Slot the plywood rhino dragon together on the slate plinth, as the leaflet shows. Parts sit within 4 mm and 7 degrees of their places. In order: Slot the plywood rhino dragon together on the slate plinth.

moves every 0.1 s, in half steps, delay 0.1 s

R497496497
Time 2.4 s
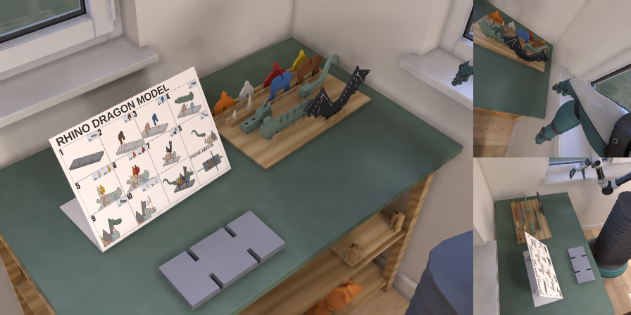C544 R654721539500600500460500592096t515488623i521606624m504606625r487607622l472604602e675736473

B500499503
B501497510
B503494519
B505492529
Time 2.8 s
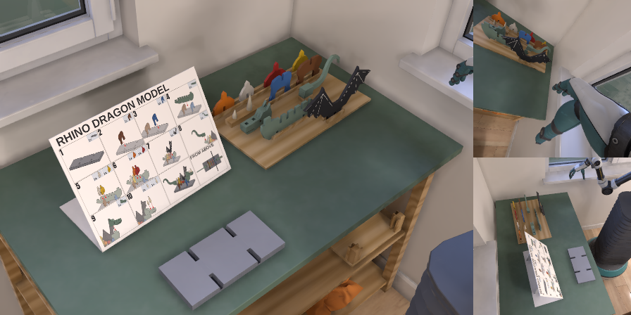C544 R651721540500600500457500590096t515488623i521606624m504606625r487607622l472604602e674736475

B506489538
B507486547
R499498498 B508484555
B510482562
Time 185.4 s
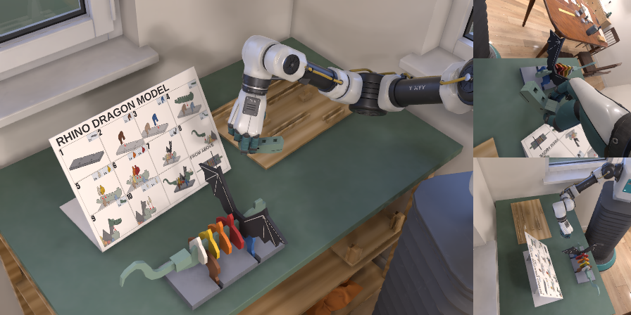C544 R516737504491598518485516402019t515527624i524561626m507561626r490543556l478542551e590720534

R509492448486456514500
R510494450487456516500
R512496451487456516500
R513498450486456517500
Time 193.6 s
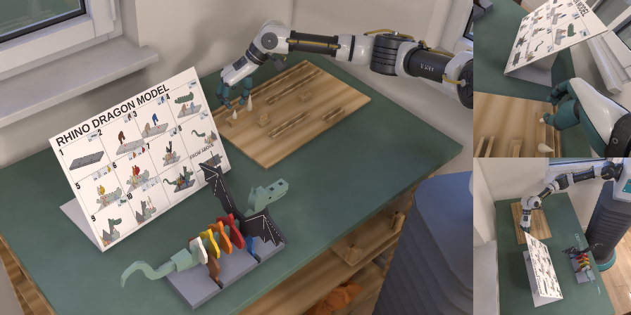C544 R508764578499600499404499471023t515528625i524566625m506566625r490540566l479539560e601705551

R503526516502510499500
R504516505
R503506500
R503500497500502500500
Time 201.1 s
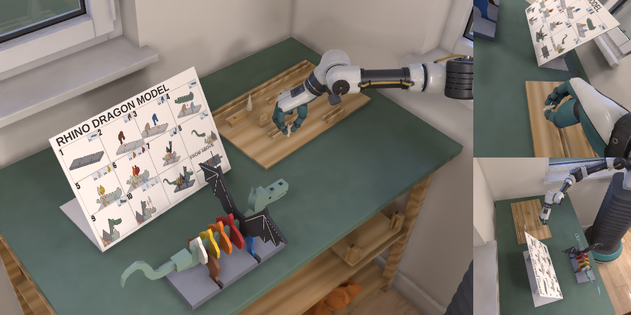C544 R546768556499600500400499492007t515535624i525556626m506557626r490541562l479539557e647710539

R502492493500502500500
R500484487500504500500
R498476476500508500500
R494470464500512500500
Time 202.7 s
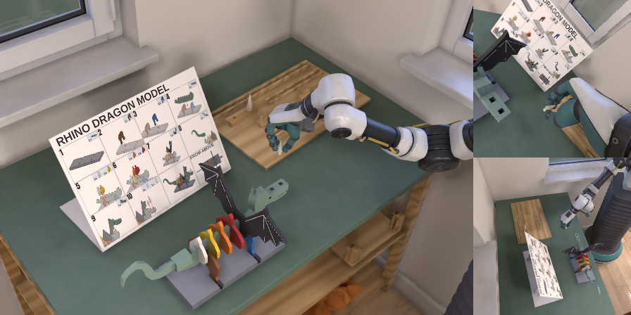C544 R535741508498600500414498551007t515535624i525556626m506557626r490541562l479539557e626734498

R483472407502532499500
R484480415502530499500
R487494428500526500500
R491508445500520500500
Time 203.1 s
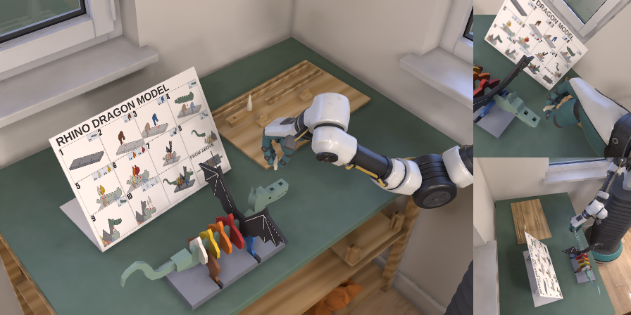C544 R531735489500600501428499570007t515535624i525556626m506557626r490541562l479539557e615732471

R496516470500512500500
R498516488
R502510499
hold
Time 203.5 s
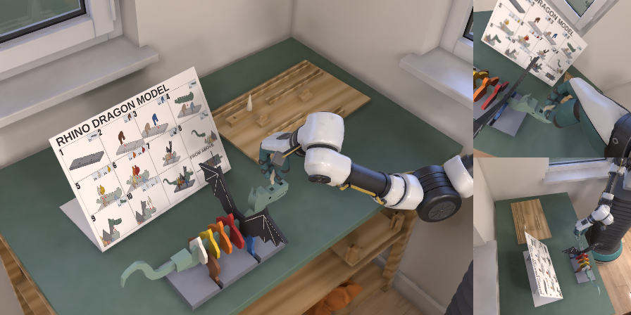C544 R529738482500600501436499576007t515535624i525556626m506557626r490541562l479539557e615731463

R503496497
Rt500504500i499497499m500498499
hold
hold
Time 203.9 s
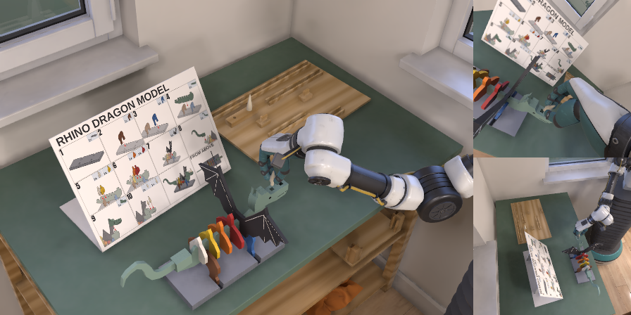C544 R529739482500600501435499576007t515535625i524556626m507557625r490541562l479539557e615731463

hold
hold
hold
R503498500
hold
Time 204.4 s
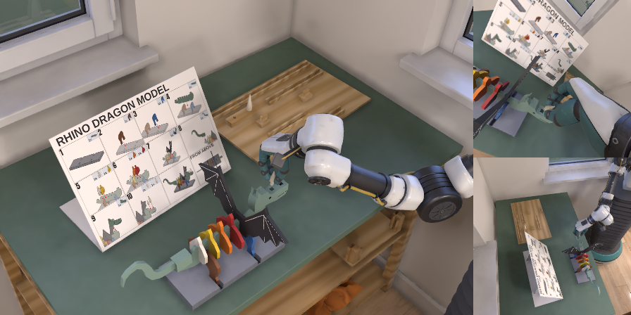C544 R529739482500600501435499576007t515535625i524556626m507557625r490541562l479539557e615731463

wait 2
R502498499
R502500499500500497500
R503504500499502496500
R503506500497502497500
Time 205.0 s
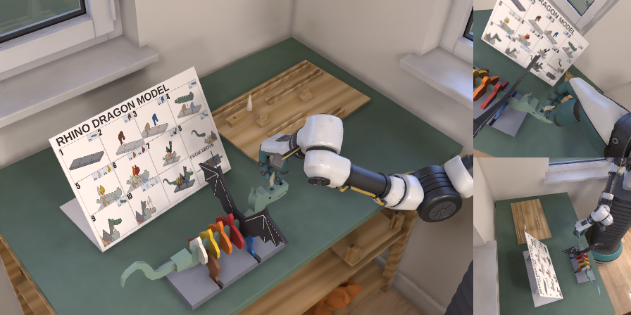C544 R529739482500600501435500576007t515535625i524556626m507557625r490541562l479539557e615731463

R502506499499500498500
R502504499t502505498
hold
hold
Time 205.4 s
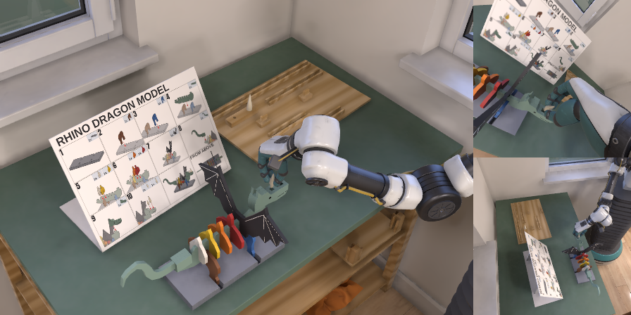C544 R529741482502600500436501577007t515535625i524557626m507557625r490541562l479539557e615731464

hold
R503498497
hold
R503500497
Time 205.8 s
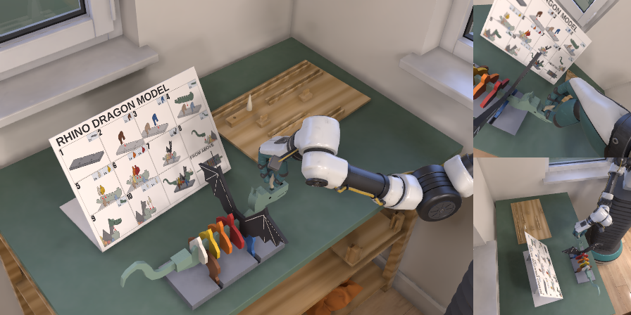C544 R529741482502600500436501577007t516535624i524557626m507557625r490541562l479539557e615731464

R503502497
R503506497
R503506497
R502506499
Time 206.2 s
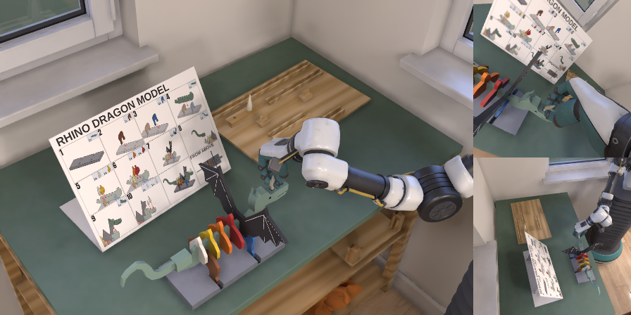C544 R530743482502600500436501577007t516535624i524557626m507557625r490541562l479539557e616732464

R502504499
hold
hold
hold
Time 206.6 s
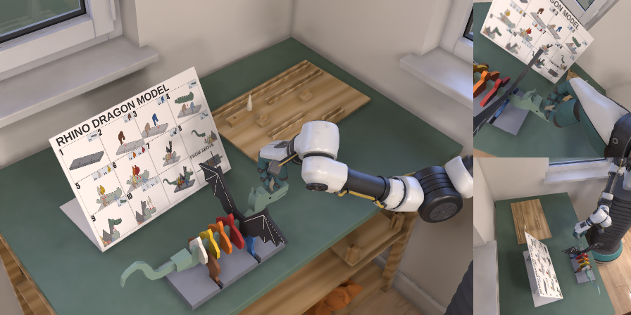C544 R530744482502600500436501577007t516535624i524557626m507557625r490541562l479539557e616732464

R503500497
R502504496
R502504496
R503504497501500502500t500504499
hold
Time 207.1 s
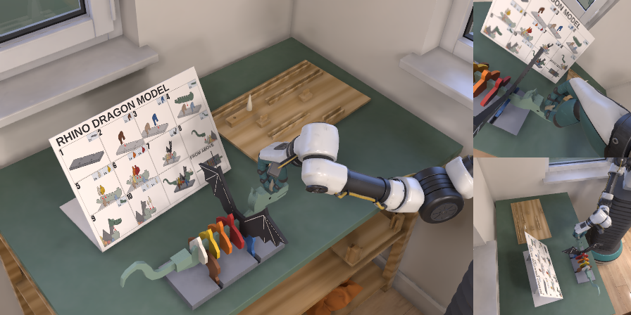C544 R529745482502600500436501577007t516535624i524557626m507557625r490541562l479539557e616732464

hold
hold
Rt500503500i499498500m500499500
Rt500501500i500499500m500499500
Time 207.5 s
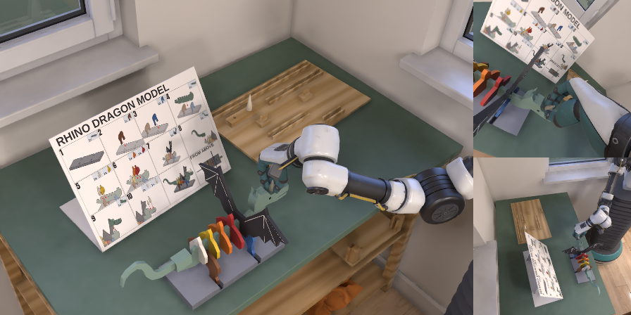C544 R530746482502600501436501577007t515535624i524557626m507557625r490541562l479539557e617733464

R502496499t500499500i500501500m500502500
Rt500496500i500504500m500504500
Rt500494500i500508500m500506500
Rt500496500m500505500r500500502l500500501
